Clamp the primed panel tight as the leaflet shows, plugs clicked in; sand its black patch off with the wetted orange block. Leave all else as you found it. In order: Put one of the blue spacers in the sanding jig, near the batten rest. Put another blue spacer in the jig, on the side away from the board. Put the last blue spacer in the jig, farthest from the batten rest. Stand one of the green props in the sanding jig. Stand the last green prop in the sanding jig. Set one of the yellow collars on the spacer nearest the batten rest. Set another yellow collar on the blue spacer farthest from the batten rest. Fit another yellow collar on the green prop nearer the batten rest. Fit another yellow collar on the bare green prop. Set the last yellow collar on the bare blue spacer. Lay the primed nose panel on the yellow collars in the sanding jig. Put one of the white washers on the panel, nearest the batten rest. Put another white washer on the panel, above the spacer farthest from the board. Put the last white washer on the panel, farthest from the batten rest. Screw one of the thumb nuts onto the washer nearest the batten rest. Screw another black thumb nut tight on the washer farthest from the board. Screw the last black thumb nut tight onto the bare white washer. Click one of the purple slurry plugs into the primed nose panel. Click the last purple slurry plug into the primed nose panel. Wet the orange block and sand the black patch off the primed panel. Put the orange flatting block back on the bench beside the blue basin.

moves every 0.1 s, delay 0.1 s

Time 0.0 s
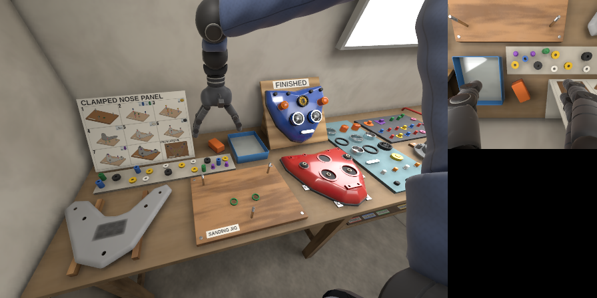C540 R493590387500600499402500482152t500408677i515590678m485590678e592474350

R499499499
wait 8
R500498498t500501500i500499500m500499500
R500497493t500509500i500491500m500491500
R501495487t500512500i500488500m500488500
R503491478500498500500t500511499i500489499m500489499
R504488471500496500500t500508499i500490499m500490499
R504489470500496500500t500506500i500489500m500489500e511493490
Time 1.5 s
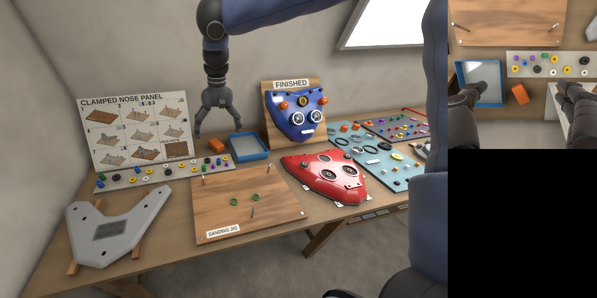C540 R494588381500600500402500481135t500420677i515578678m485578678e595473348

R503491474500497500500t500506500i500488500m500488500
R502493481t500506500i500488500m500488500
R501495489t500507500i500488500m500488500
R500498494t500508500i500488500m500488500
Rt500509500i500488500m500488500
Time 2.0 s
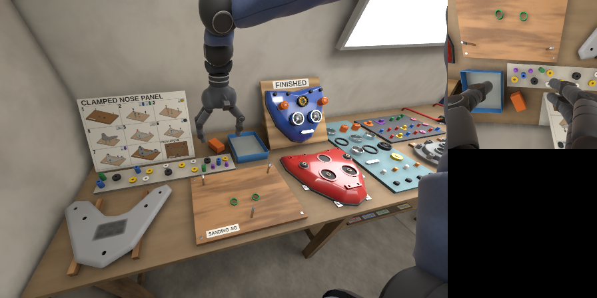C540 R496584370500600500403500476107t500430677i515560678m485560678e600470344

Rt500509500i500488497m500488497
R499498499t500509500i500488491m500488491
Rt500510500i500487485m500487485
Rt500510500i500488486m500488486
R499498498t500511494i500489491m500489491
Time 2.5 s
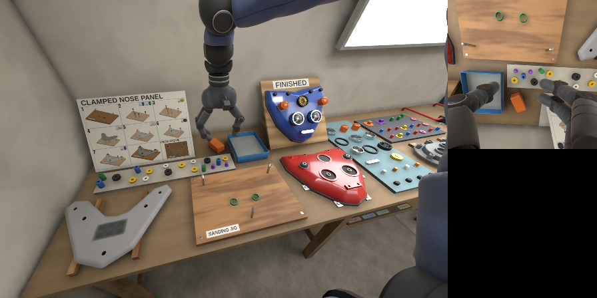C540 R496584370500600500403500476076t500443677i515541672m485541672e600470344

Rt500512489i500490497m500490497
R498498498t500512484i500494499m500494499
Rt500512488i500495500m500495500
Rt500509493i500496500m500496500
Rt500507498
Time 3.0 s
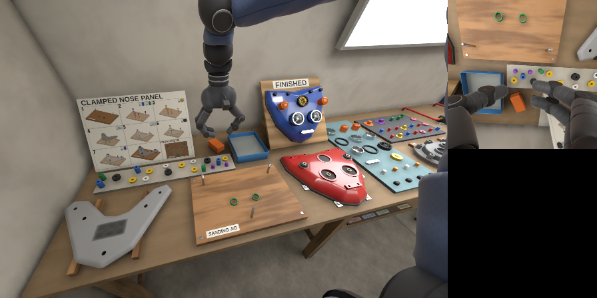C540 R496583370500600500403500476041t500463663i515526660m485526660e599470344

Rt500505500
Rt500505500
Re500498502
Rt500505498i500497499m500497499e500496504
R499500499t500501499i500498499m500498499e500495506
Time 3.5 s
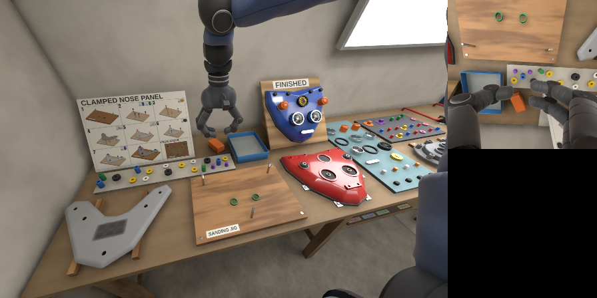C540 R496584370500600500403500476027t500474659i515523660m485523660e599470344

Rt500504498i500496498m500496498e500495507
Rt500500501i500501500m500501500e500494508
Ri500502501m500502501e500493509
Re500492510
Re500492510
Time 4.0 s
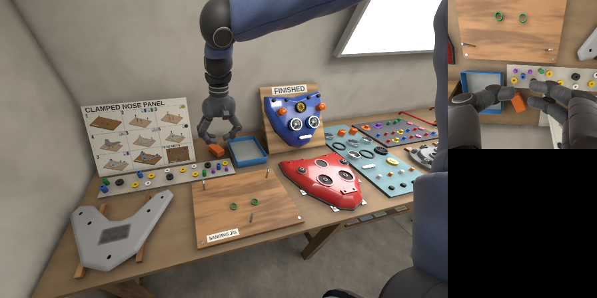C540 R496591370500600500403500476021t500477658i515520659m485520659e598472347

Re500492510
Re500493509
R499498499e500494507
Re500496506
R500498498e501497505
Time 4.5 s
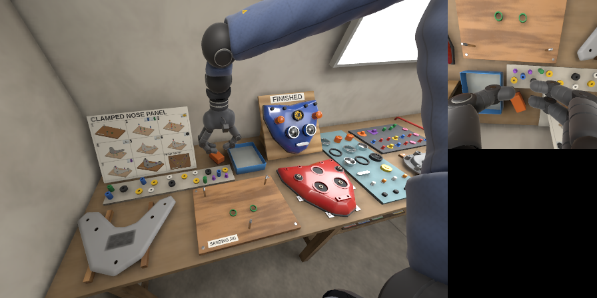C540 R496602370500600500403500476023t500476658i515522660m485522660e597478351

Re501498503
hold
hold
hold
hold
hold
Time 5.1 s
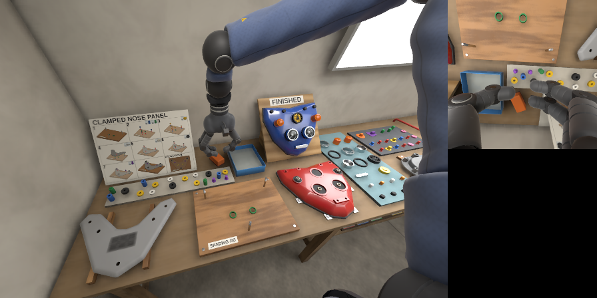C540 R496606369500600500403500476024t500476658i515522660m485522660e597480353

hold
R500498500 B499500500
R501498501 B498501501
R502499502 B497501502
R502499503 B496502503
R503498504 B495502503
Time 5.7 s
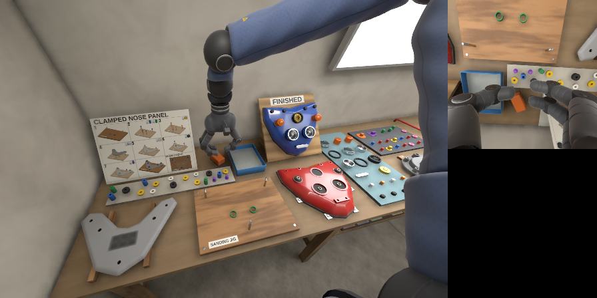C540 R497606371500600500403500476024t500476659i515522660m485522660e598480352

R504498506500501500500 B494503503
R506498507 B493503504
R507499508501501500500 B492503505
R507499508 B491503506
R508499509500502499500 B490504506
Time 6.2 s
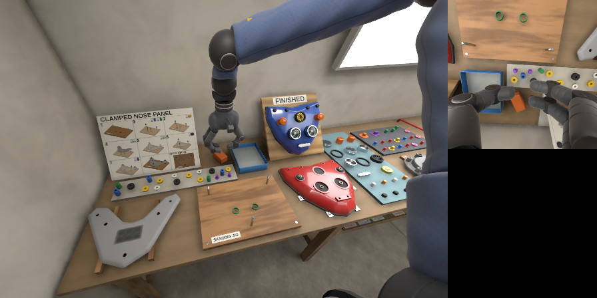C540 R500606375499600500403500478024t500476659i515522660m485522660e601481352

R509499510 B489505506
R509499511500501500500 B488505506
R510498512501501500500 B488505507
R511498512501502500500 B487505508
R511499512e508502498 B487505508
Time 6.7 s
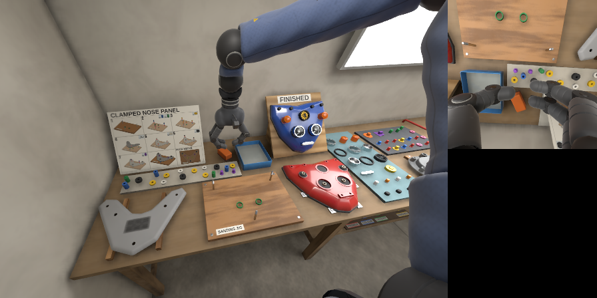C540 R505606381500600500402500480024t500476659i515522660m485522660e604483352

R512499513500502500500e507502498 B486506508
R513498514 B485506508
R513498514500502500500 B485506509
R514498514 B485506509
R514499515501502499500 B484506509
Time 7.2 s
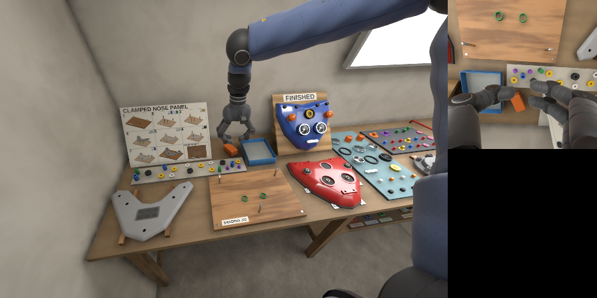C540 R512605390499600499401499484024t500476659i515522660m485522660e609484351

R514499514501502499500 B484506509
R514498514501502500500 B484507509
R514498515500502500500e507502498 B484507509
R515499514 B484506510
R514498514501502499500 B484506510
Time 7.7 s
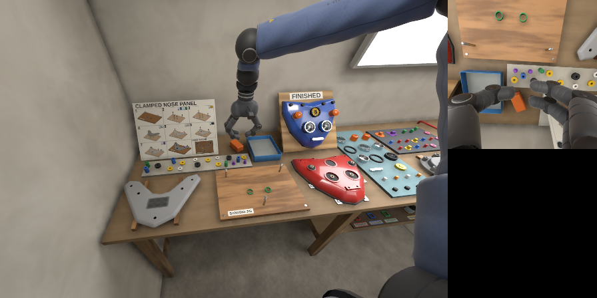C540 R520606398500600500401500487024t500476659i515522660m485522660e613486350

R515499514 B484506509
R514498513500502500500 B485506509
R515499513500502500500 B485506509
R514499513500502500500 B485506509
R513498512e504502499 B486506508
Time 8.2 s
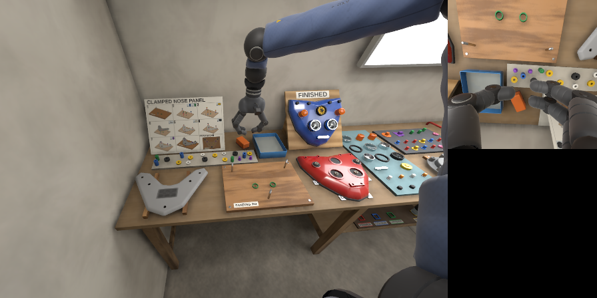C540 R529606406500600500400500490024t500476659i515522660m485522660e617487349

R513498511501502499500 B486506508
R512498511 B487506508
R512499510 B487505507
R512499510500501500500 B488505507
R511498509500502500500 B489504507
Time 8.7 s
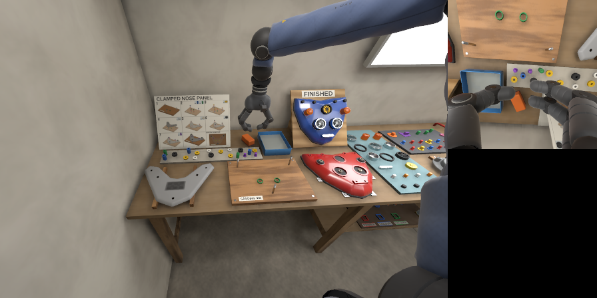C540 R536606413500600500400500493024t500476659i515522660m485522660e619488348

R509498508 B490504506
R508499508501501500500 B490504505
R508499506 B491504505
R508498505500501500500 B492503505
R506498505e499500500 B494503504
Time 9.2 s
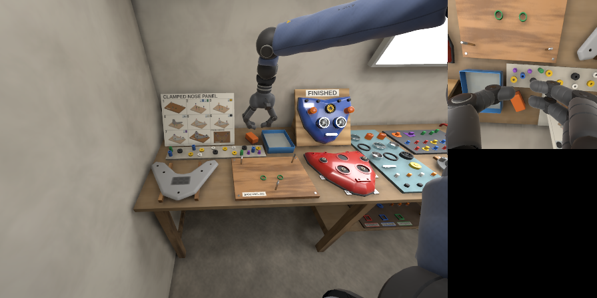C540 R541606417500600500400500495024t500476659i515522660m485522660e621490347

R505499504 B495502503
R503498503501501499500 B495502503
R503498502 B496502502
R502498500 B497501501
R501499500500500500500
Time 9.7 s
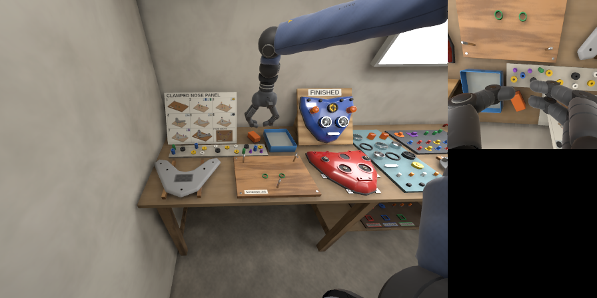C540 R544605420500600500400500496024t500476659i515522660m485522660e620489347

hold
hold
hold
hold
R493500499
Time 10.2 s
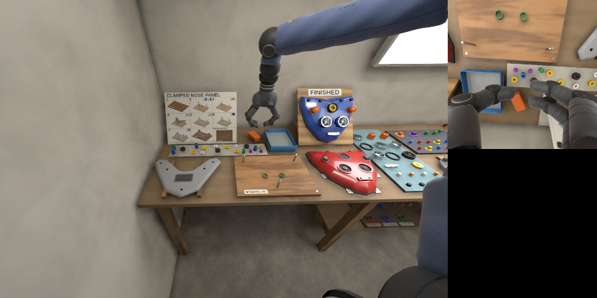C540 R544606420500600500400500496024t500476659i515522660m485522660e620489347

R485503500
R474507502500499500500
R464510503500498500500
R455514504500496500500e466506521
R450515504500495500500e461506522
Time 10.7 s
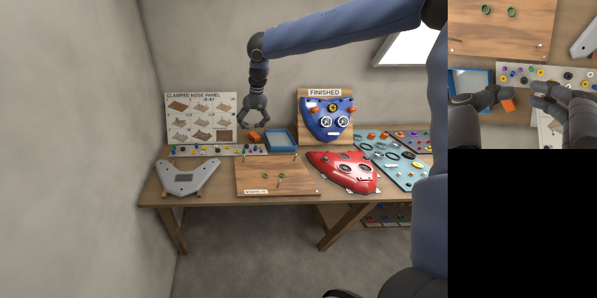C540 R534609422500600500400500495024t500476659i515522660m485522660e613491352

R448515503501494500500e459509522
R449515504501494500500e460511521
R449516504500494501500e459512520
R448515504500493501500e458512518
R448515504501493501500e456513517
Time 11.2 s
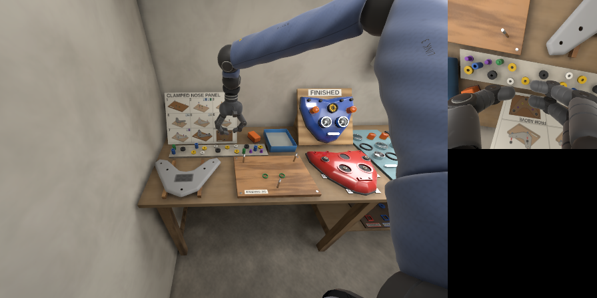C540 R504619424501600499401500483024t500476659i515522660m485522660e590494362

R448516504501493501500e455513515
R449515505501493501500e455515514
R449516504501494500500e454518513
R452514504501495500500e456518511
R456514503501496501500e460516508
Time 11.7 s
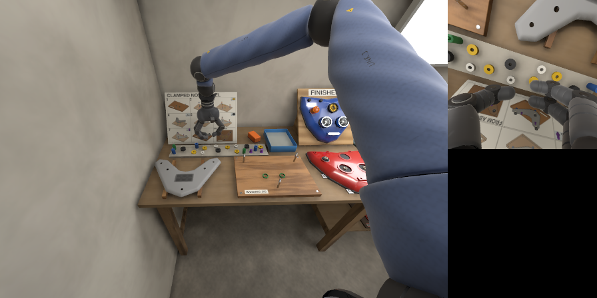C540 R477628427501600500404501471024t500476659i515522660m485522660e565500369

R464511502501497501500
R473509501
R482506501500499500500
R488504500
R494502499
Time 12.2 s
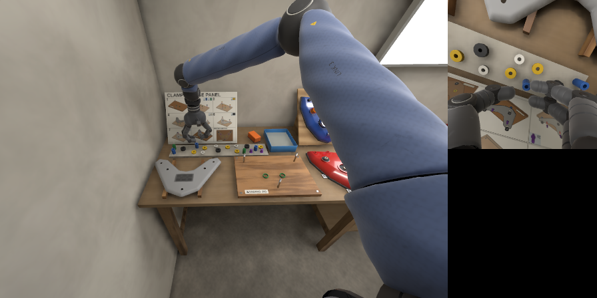C540 R463634428500600500405500467024t500476659i515522660m485522660e549506372

hold
hold
hold
hold
R499503500
R498508501501500500500
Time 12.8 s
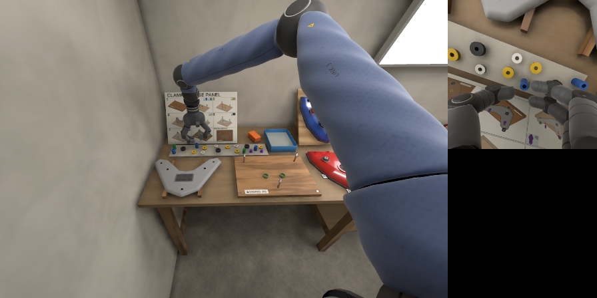C540 R461635428500600500406500467024t500476659i515522660m485522660e548507372

R498515501
R498519501
R498519501
R499515500
R499509498
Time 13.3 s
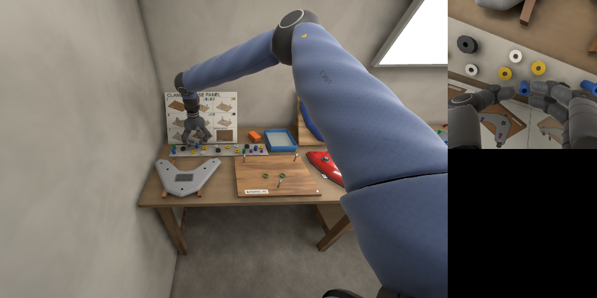C540 R460643429500600500406500467024t500476659i515522660m485522660e546512374

R500506498e496506502
Re497503501
hold
hold
hold
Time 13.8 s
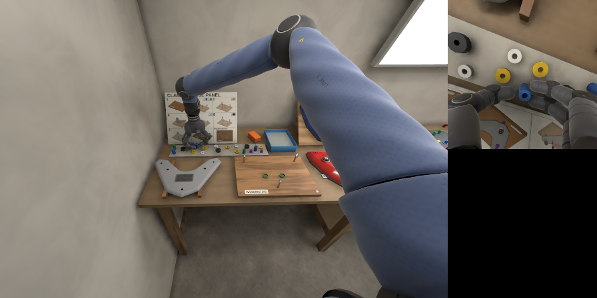C540 R461647429500600500406500467024t500476659i515522660m485522660e546514374

Rt500506500i500495500m500495500
hold
Ri500495500m500495500
Rt500503500i500495500m500495500
Rt500503500i500495500m500495500
Rt500503500i500498500m500495500
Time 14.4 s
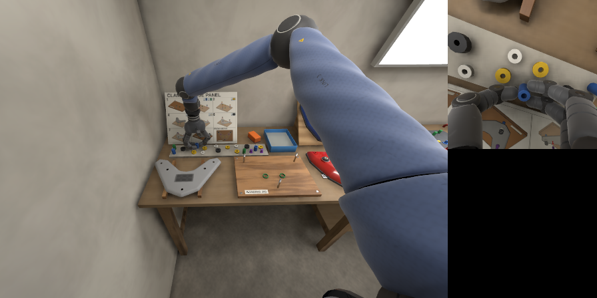C540 R461647429500600500406500467012t500482659i515517660m485516660e546514374

Rt500498500i500501500m500495500
Rm500495500
Rt500501499i500498499m500500499
Rt500505498i500496499m500500499
R499498499t500504499i500497499m500501499
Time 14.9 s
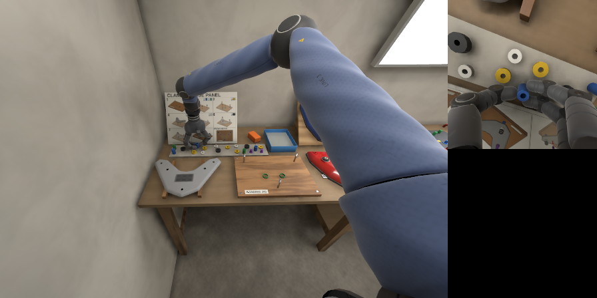C540 R461647429500600500406500467010t500481659i515516660m485511660e546514374

R499496499
R499492498
R499488498m500499499
R505484496
R514482492
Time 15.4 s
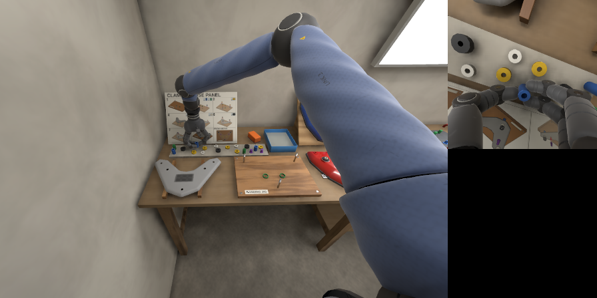C540 R460644429500600501406500467008t500483659i515515661m485512660e546513374

R524481487m500499500
R533481481e536484494
R539481479e541483492
R542482478i500497499e544485491
R542483477i500497498e544487490
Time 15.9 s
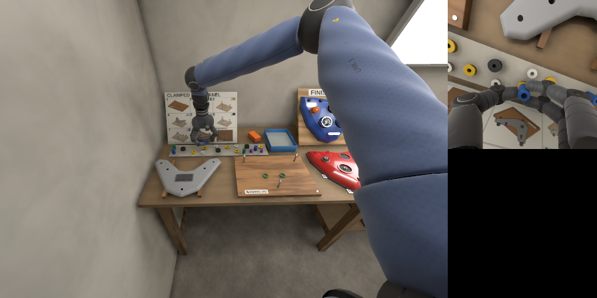C540 R473636423500600501406500467008t500483659i515515661m485512660e563503371

R542484477t500503499i500496498m500498499e543488489
R542483478e543488487
R542483478e542489485
R542483477e543490483
R542483477e542491482
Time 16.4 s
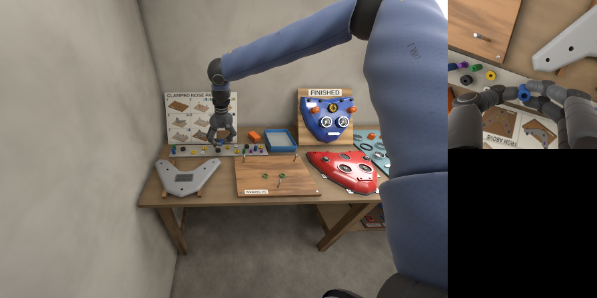C540 R496627412500600501406500467007t500483659i515515660m485512660e588495364

R540484479e543499484
R536486481e543511488
R531489484e537510489
R525492486
R517494489
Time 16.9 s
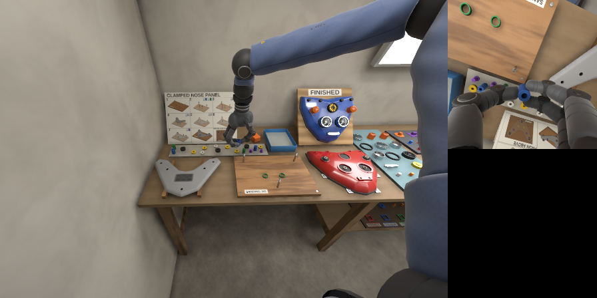C540 R519619401499600501406500467007t500484659i515515660m485512660e611495355

R510498492
R506499496
hold
hold
hold
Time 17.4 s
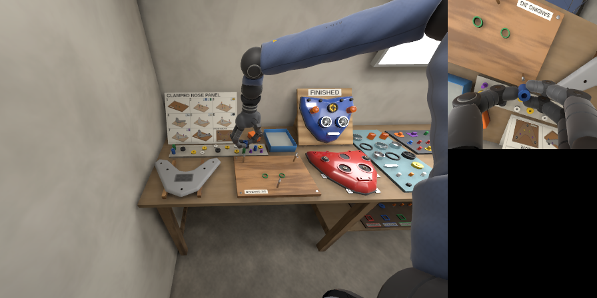C540 R525618398500600501406500467007t500484659i515515660m485512660e617495352

hold
hold
R499503499
R499508499
R499515499
R498518499
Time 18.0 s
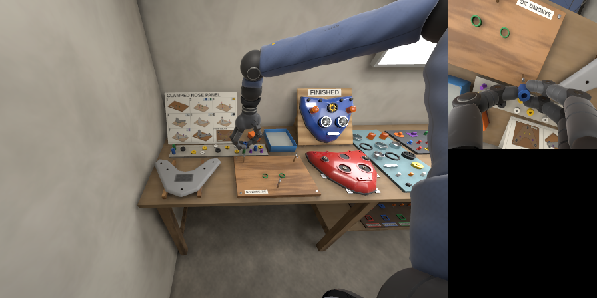C540 R525620398500600500406500467007t500484659i515515660m485512660e617496353

R498517499e498510506
R499514499e499508505
R499509499e501507503
R499505499
hold
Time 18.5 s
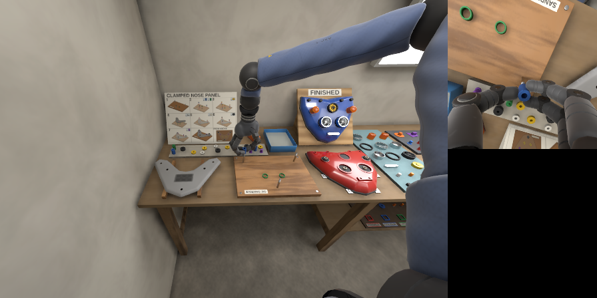C540 R524629398500600500406500467007t500484659i515515660m485512660e616500356

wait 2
R499499498
R499500498
R500502498
R500503499
R499504499
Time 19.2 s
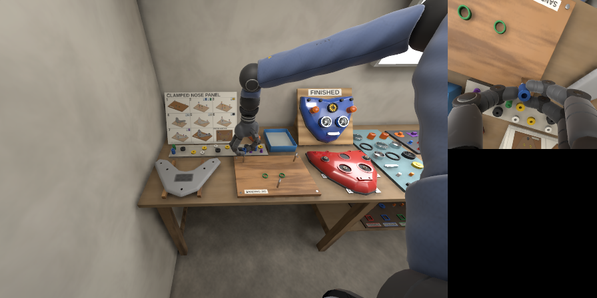C540 R524630398500600500406500467007t500484659i515515660m485512660e616501356

R499505499
R499504498
hold
R499499499
hold
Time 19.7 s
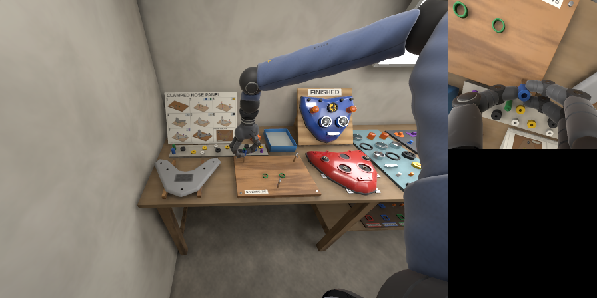C540 R524633398500600500406500467007t500483659i515515660m485512660e616503357

hold
R499504499i500496497m500499500
R499510499
R499517499
R499520498e502521508
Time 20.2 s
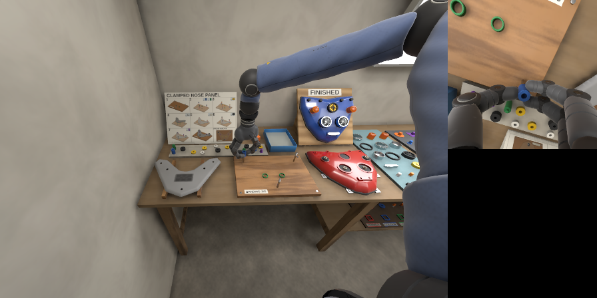C540 R524635398500600500406500467007t500483659i515515660m485512660e615504358

R499519498e507528508
R499515499
R499510499500500500500
R499505499
R499501499
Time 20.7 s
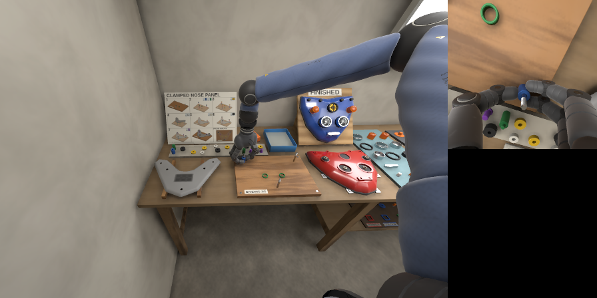C540 R524644398500600500406500467007t500483659i515515660m485512660e616513361

hold
hold
Rt500501499i500498499
R499498499t500499500i500499500m500499500
Rt500498500i500502500m500502500
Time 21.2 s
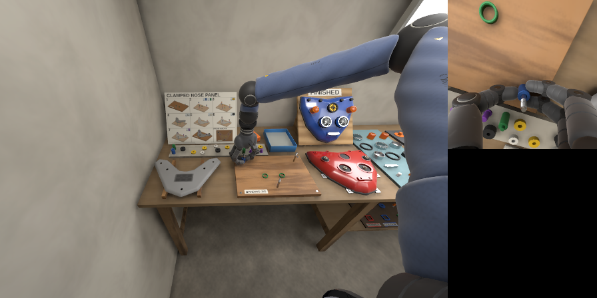C540 R524645398500600500406500467008t500483659i515515660m485512660e616514361

R499497498t500497500i500503500m500503500
R499495498t500496500i500504500m500505500
R499491499t500494500i500506500m500509500
R500483500500503500500t500496500m500508500
R501474500500510500500
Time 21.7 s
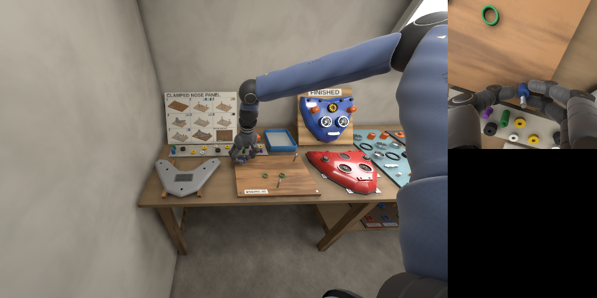C540 R524642398500600500405500468020t500477659i515520660m485519660e617513361

R504467504500525500500e506491493
R508466509500539500500e508491492
R512474516500546500500e509498494
R515486521499548500500e508507498
R518497524499550500500e508513501
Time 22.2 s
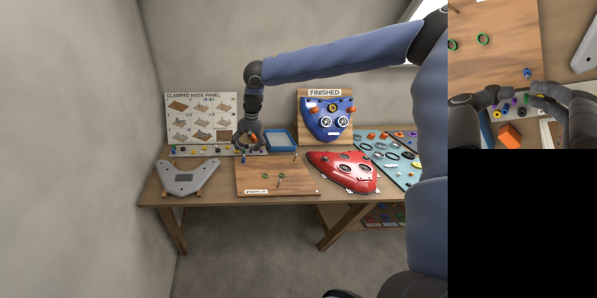C540 R529628404500600500404500528024t500475659i515522660m485522660e621508357

R518504524500550500500e507515502
R519509523500549499500e506517503
R518510523501547499500e505517503
R517510523501539500500
R515509520501528500500
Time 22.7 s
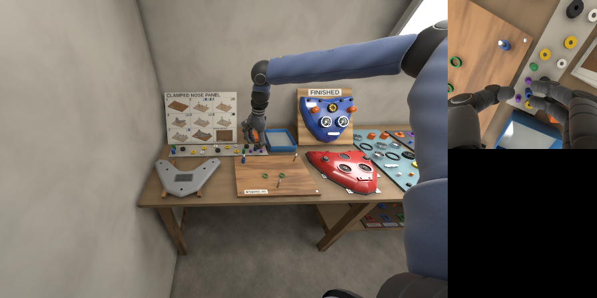C540 R538631416500600499456501590024t500475659i515522660m485522660e624516358

R511507513501516500500
R506504507501507499500
R502501503
hold
R499499499500500500500
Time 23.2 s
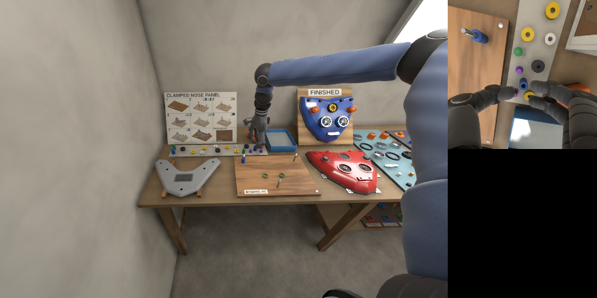C540 R543635423500600500483500599024t500475659i515522660m485522660e625520358

hold
hold
hold
R500502498
R500507498
R500513499
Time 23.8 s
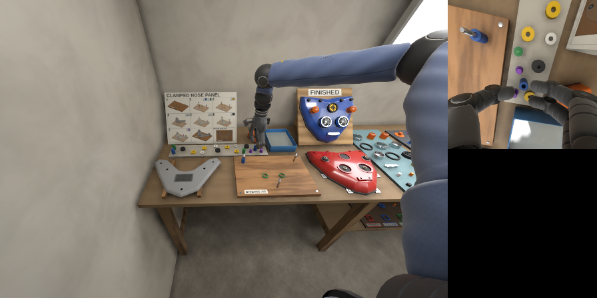C540 R543637423500600500483500599024t500475659i515522660m485522660e625520359

R499516499
R499516499e500510503
R499513498e500507502
R499509498e500507502
R500505499e501505501
